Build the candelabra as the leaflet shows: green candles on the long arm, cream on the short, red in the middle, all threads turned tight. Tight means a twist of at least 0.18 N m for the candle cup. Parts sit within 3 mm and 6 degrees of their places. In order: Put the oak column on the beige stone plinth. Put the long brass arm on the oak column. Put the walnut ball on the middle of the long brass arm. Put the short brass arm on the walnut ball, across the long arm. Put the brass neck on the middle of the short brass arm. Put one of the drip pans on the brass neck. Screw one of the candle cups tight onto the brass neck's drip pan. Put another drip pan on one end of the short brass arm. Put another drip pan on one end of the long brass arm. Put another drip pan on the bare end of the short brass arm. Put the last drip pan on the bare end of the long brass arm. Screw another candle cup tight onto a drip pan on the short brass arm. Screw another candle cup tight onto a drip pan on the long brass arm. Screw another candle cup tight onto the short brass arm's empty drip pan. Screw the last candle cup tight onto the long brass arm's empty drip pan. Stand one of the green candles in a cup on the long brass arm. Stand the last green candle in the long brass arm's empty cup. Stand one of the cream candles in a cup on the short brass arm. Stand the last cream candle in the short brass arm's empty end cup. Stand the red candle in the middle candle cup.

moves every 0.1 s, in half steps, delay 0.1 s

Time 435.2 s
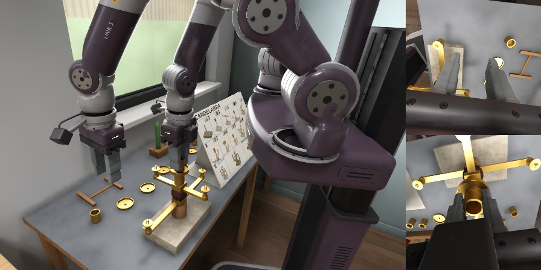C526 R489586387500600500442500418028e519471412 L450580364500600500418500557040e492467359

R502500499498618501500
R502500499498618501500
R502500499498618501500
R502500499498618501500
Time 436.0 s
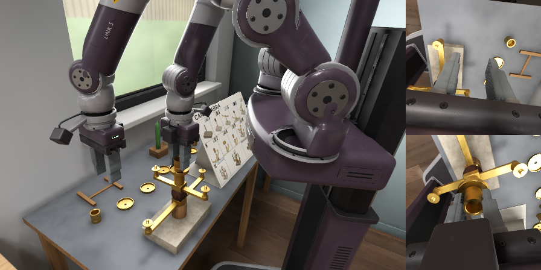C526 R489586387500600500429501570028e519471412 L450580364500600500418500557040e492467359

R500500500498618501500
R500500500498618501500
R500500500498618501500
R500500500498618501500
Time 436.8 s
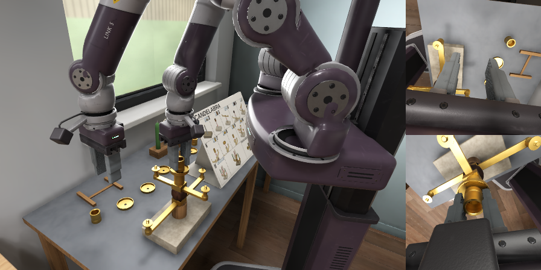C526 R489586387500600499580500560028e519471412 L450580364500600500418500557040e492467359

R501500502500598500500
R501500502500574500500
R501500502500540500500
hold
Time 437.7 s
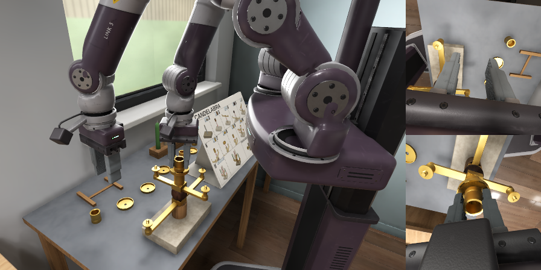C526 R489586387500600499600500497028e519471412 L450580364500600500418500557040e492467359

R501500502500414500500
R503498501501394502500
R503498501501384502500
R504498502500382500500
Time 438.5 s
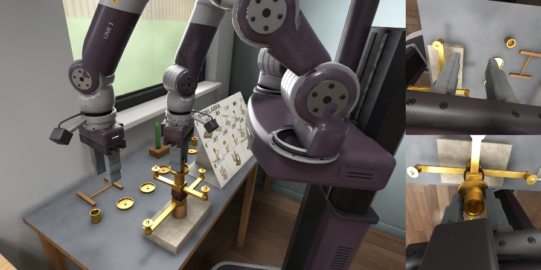C526 R489586386500600499516501599036e519471412 L450580364500600500418500557040e492467359

R501498502500382500500
R503500501500382500500
R503500501501382502500
R503498501501380502500
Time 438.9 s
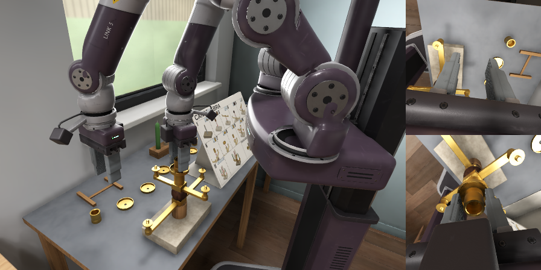C526 R489586386500600499435501576036e519471412 L450580364500600500418500557040e492467359

R504498502500380500500
R502498503500382500500
R501498502501382502500
R501498502501382502500
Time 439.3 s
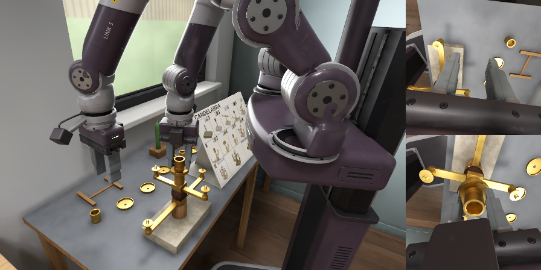C526 R489586387501600499400501499036e519471412 L450580364500600500418500557040e492467359

R503498501500382500500
R503500501500382500500
R501500502500382500500
R501498502500382500500
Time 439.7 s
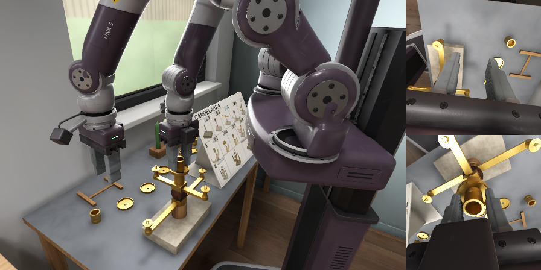C526 R489586387501600499436500424036e519471412 L450580364500600500418500557040e492467359

R501498502498382501500
R503498501498386501500
R503498501501404502500
R503498501501432502483
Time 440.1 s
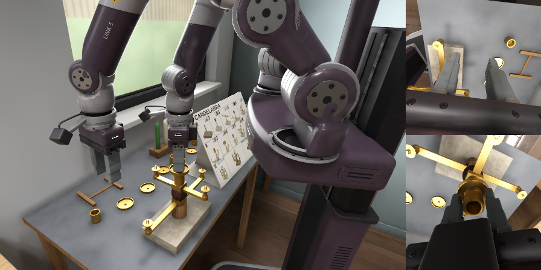C526 R489586387501600499515499401036e519471412 L450580364500600500418500557040e492467359

R503498501498486501500
R503498501497540499500
R503498501500582500500
R503498501500606500500
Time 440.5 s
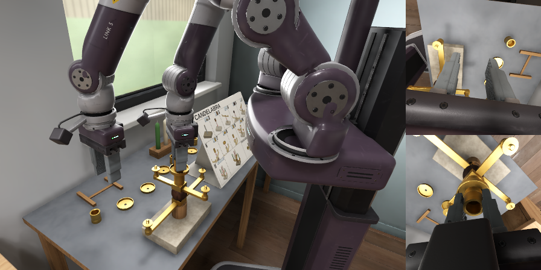C526 R489586387500600500530500405028e519471412 L450580364500600500418500557040e492467359

R503498501500618500500
R503498501500620500500
R503498501498618501500
R503498501498618501500
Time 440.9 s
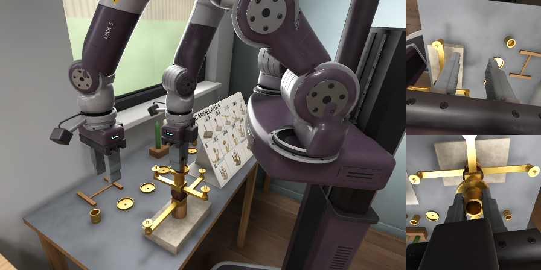C526 R489586387500600500451500413028e519471412 L450580364500600500418500557040e492467359

R502498499498618501500
R502498499498618501500
R502500499498618501500
R502500499498618501500
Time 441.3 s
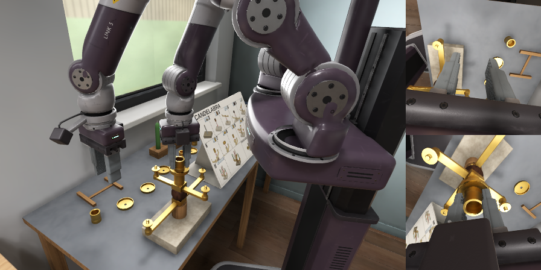C526 R489586387500600500402500480028e519471412 L450580364500600500418500557040e492467359

R502498499498618501500
R502498499498620501500
R502498499498620501500
R500498500498618501500
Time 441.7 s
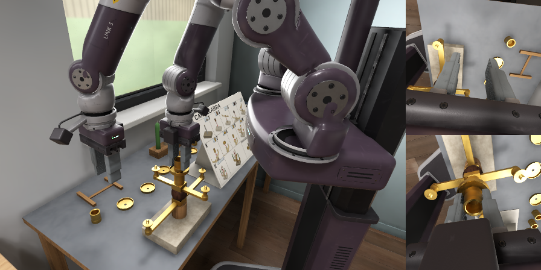C526 R489586387500600500421501562028e519471412 L450580364500600500418500557040e492467359

R500498500498618501500
R500498500498620501500
R500498500498620501500
R500498500498620501500
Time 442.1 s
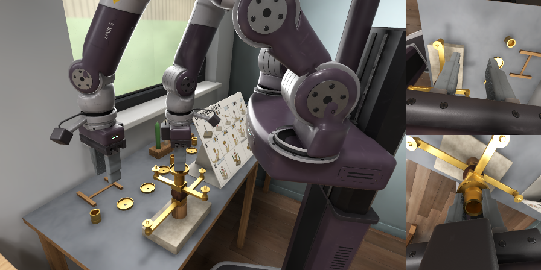C526 R489586387500600499495501600028e519471412 L450580364500600500418500557040e492467359

R500498500500620500500
R500498500500620500500
R501498502500620500500
R501498502500616500500
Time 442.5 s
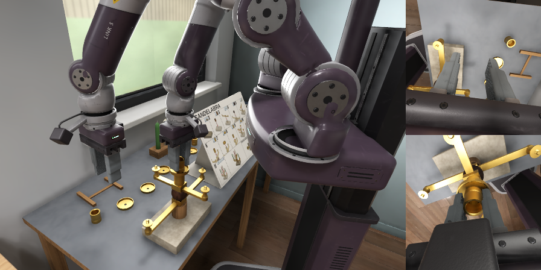C526 R489586387500600500573500568028e519471412 L450580364500600500418500557040e492467359

R501498502500600500500
R501498502500576500500
R501498502500544500500
hold
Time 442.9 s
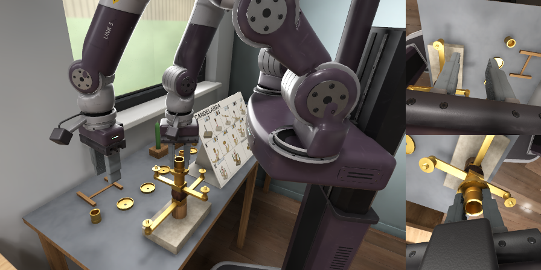C526 R489586387500600500600500506028e519471412 L450580364500600500418500557040e492467359

hold
hold
R501498502500504500512
hold
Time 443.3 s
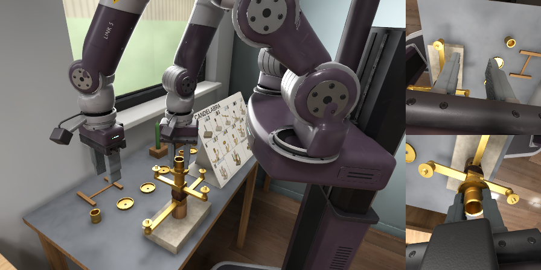C526 R489586387500600500600500499028e519471412 L450580364500600500418500557040e492467359

hold
R503498501
R504484502
R501460506
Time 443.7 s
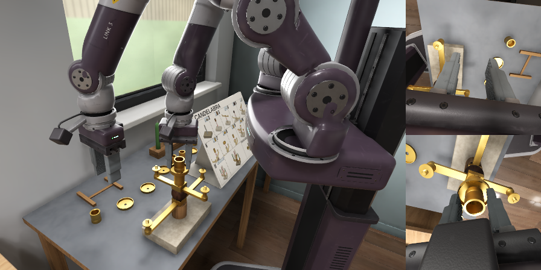C526 R489586387501600500600499498040e519471412 L450580364500600500418500557040e492467359

R492454526
R480470559
R470490586 L501504506498502501528
R466504598 L498512515
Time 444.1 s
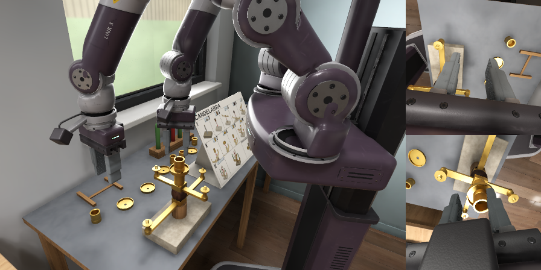C526 R486579395500600499600500498040e520466417 L450580364500600500418500557040e492467359

R464514599 L497528530500506500500
R466522598 L493546546500512500500
R466528595 L491560559500516500500
R466530595 L489566567500516500500
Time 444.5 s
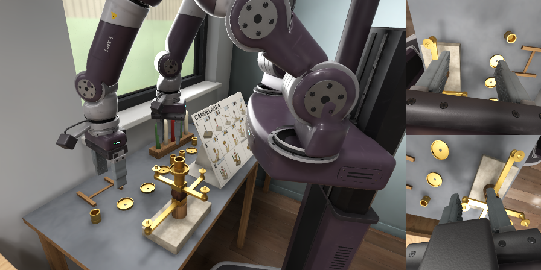C526 R478582414501600499600499498040e514467428 L448588371500600500422500562068e488472363

R466532595 L489570572501518502500
R464532596 L489572572501518502500
R466532595 L489572572501518502500
R466532595 L489572572503518501500
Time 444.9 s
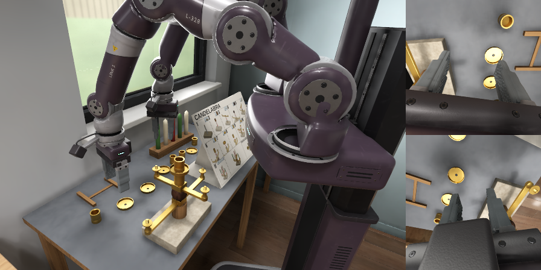C526 R470589434501600499600499497040e507472439 L446603386501600499430501572068e482485373

R467532592 L489572572503518501500
R468530587504500502500 L488572570501516502500
R473524572 L489570560501514502500
R483516550 L494568541501510502500
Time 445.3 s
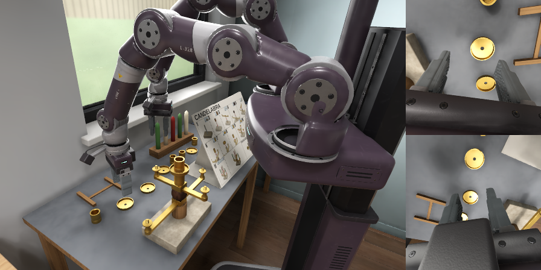C526 R462596453500600499600500497040e501479450 L443619401501600499439501580068e480502383

R492508526 L499552522
R498502508 L500526507504502502500
R500500500 L500504500
L501498497501500502500
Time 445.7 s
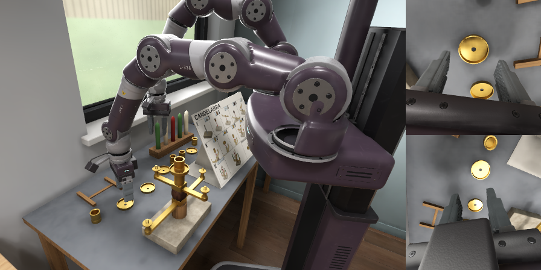C526 R460598458500600500600500497040e499482454 L442628405501600500443500582068e479514387

hold
hold
L500514500
L499532498
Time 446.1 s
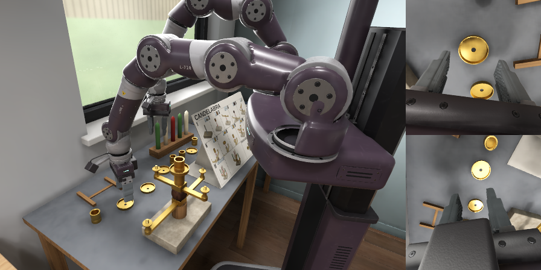C526 R460598458500600500600500498040e499482454 L442628405500600500442500582068e479514387

L501544497
L501546497
L502538499
L502524499
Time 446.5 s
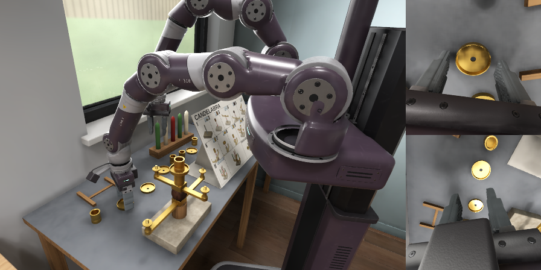C526 R460598458500600500600500498040e499482454 L442638405501600500442500582068e479523387

L502510499
L503504498
L502500499
hold
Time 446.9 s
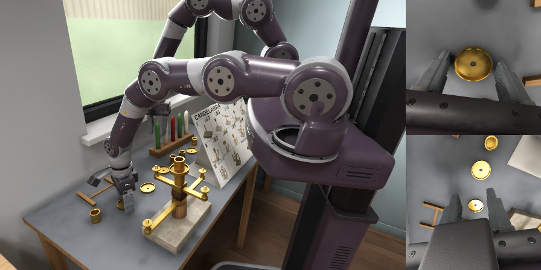C526 R460598458500600500600500498040e499482454 L442640405500600500442500582068e479526387

L502498499500500500460
L502498499500500500460
L502498499500500500460
L502498499500500500490
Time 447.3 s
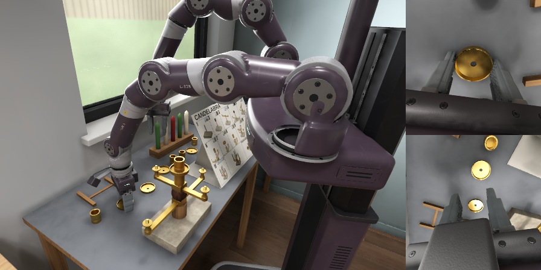C526 R460598458500600500600500498040e499482454 L442640405500600500442500582053e479526387

L502494499500500500490
L503470498500502500490
L506440499
L518414499500508500500
L532402495500512500500
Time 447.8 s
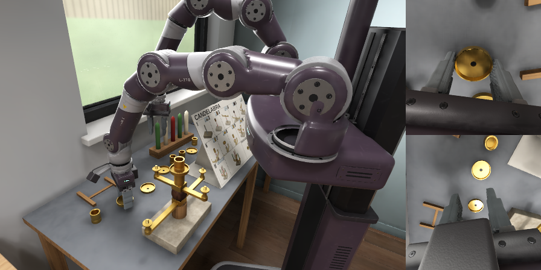C526 R460598458500600500600500498040e499482454 L442634405500600500443500582053e479520387

L541398494499516498500
L543398493499516498500
L543398493499516498500
L543398493499518498500
